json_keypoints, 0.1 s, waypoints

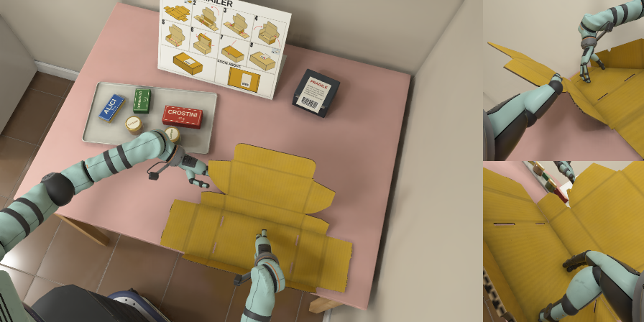R 588 -214 794, 3 0 -100, 78 63 2, 78, tips 13 -5 104, 18 85 105, 3 86 105. L 637 41 834, 0 -40 -92, -47 81 -35, 36, tips 57 -79 48, 14 -126 74, 3 -129 85. Base. Camera 369 -327 2080, 29 24 -93, 64 -77 0
{"right": {"points": [585.2, -214.5, 913.7, 550.1, -245.0, 792.7, 626.4, -183.4, 794.8], "thumb": [12.7, -5.0, 103.7], "index": [17.8, 85.4, 105.1], "middle": [3.5, 86.1, 105.4]}, "left": {"points": [637.4, 89.0, 943.7, 624.1, 63.1, 824.0, 650.5, 18.3, 843.7], "thumb": [56.8, -79.0, 48.3], "index": [14.1, -125.5, 73.6], "middle": [3.4, -128.9, 85.2]}, "base": [0.0, 0.0, 0.000]}

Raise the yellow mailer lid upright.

{"right": {"points": [588.8, -212.5, 898.3, 550.7, -243.8, 779.1, 624.4, -183.8, 777.6], "thumb": [14.1, -2.1, 104.2], "index": [17.7, 85.5, 105.7], "middle": [4.4, 84.9, 106.4]}, "left": {"points": [640.3, 98.3, 932.7, 632.6, 73.0, 812.7, 659.4, 31.3, 831.5], "thumb": [57.2, -78.8, 48.8], "index": [21.8, -120.5, 81.1], "middle": [3.8, -128.9, 85.2]}, "base": [-0.5, 0.8, -0.001]}
